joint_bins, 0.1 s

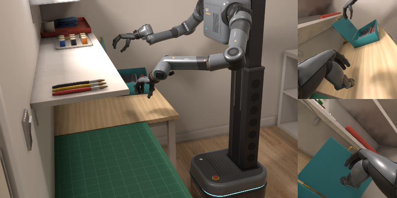R joints 0 57 -16 112 -7 -39 67, 623 -372 1067, 56 -9 -82, 81 -12 57, 35, tips 17 21 124, 26 72 125, 6 72 125, -15 72 121. L joints 28 52 -43 100 81 -38 -31, 582 125 918, 12 -23 -97, -48 84 -26, 40, tips 17 -18 124, 26 -75 125, 6 -75 124, -15 -76 121. Torso joints 756. Base. Camera 979 1785 1581, -22 -90 -38, -96 27 -6

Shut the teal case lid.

135 129 128 123 126 131 130 92 128 128 128 128 128 128 128 128 128 128 128 128 128 128 128 128 128 128 128 107 128 128 128 128 128 128 128 128 128 128 128 128 129 128 128 128
